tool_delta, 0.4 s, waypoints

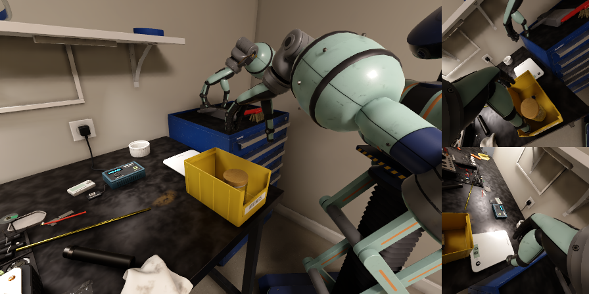R -15 173 759, 0 100 0, -100 0 -4, 42, tips 15 19 124, 21 75 125, 4 75 125, -12 76 121. L 86 183 502, 0 100 0, 74 0 -68, 96, tips 15 10 124, 22 -103 125, 4 -103 125, -13 -103 122. Camera 1286, 1 42 91, 100 -3 0

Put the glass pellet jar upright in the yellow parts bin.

done
